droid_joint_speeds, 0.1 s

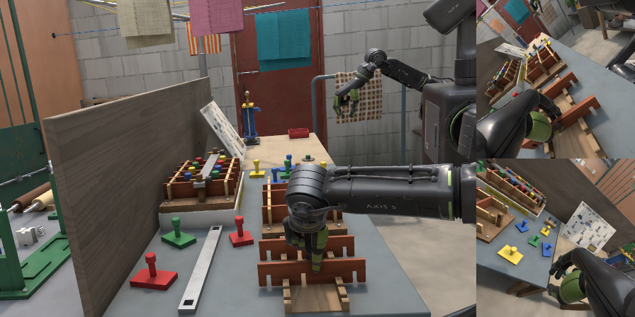R joints 98 109 -62 123 -82 85 -164, 301 -451 215, 0 0 -100, 100 0 0, 15, tips 15 32 124, 24 62 126, 6 62 126, -10 40 66, -22 39 60. L joints 96 87 -99 102 127 -71 -72, 369 364 50, 1 -5 -100, -19 98 -5, 4, tips 15 -38 124, 24 -56 126, 7 -56 126, -10 -40 63, -21 -39 57. Torso joints 281. Base. Camera 304 1047 436, 27 -93 -24, -96 -26 -9

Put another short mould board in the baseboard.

[0.00, 0.00, 0.00, 0.00, 0.00, 0.00, 0.00, 0.84, 0.000, 0.000, 0.000, 0.000, 0.000, 0.000, 0.000, 0.000, 0.000, 0.000, 0.000, 0.000, 0.000, 0.000, 0.000, 0.00, 0.00, 0.00, 0.00, 0.00, 0.00, 0.00, 1.00, 0.000, 0.000, 0.000, 0.000, 0.000, 0.000, 0.000, 0.000, 0.000, 0.000, 0.000, 0.000, 0.000, 0.000, 0.000, 0.000, 0.000, 0.000, 0.00]
